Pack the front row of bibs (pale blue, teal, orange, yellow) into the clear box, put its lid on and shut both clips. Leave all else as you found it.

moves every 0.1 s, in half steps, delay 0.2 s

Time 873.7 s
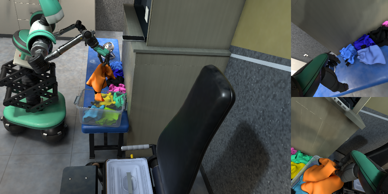C536 R450704609500600501600500497000t516537624i522550626m504546625r488547622l472588610e359693570 L394763795500600500404500472072t515497625i521410625m504410625r488409622l472408608e295754795

hold
hold
hold
hold
hold
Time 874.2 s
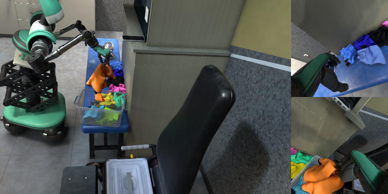C536 R450704609500600501600500497000t516537624i522550626m504546625r488547622l472588610e359693570 L394763795500600500404500472072t515497625i521410625m504410625r488409622l472408608e295754795

hold
hold
hold
hold
hold
hold
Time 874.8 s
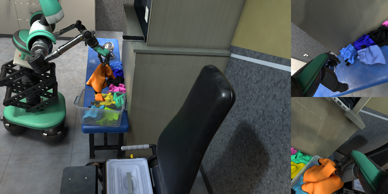C536 R450704609500600501600500497000t516537624i522550626m504546625r488547622l472588610e359693570 L394763795500600500404500472072t515497625i521410625m504410625r488409622l472408608e295754795

hold
R502520500
R504542500e486498497
R504570500e478498495
R506590502500500500500
R508604502
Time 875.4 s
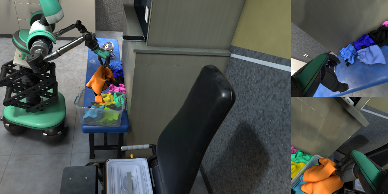C536 R451713609500600501600500497000t516537624i522550626m504546625r488547622l472588610e356693570 L394763795500600500404500472072t515497625i521410625m504410625r488409622l472408608e295753795

R508606502
R508606500
R508606500
R508604500
R508604500500500500500
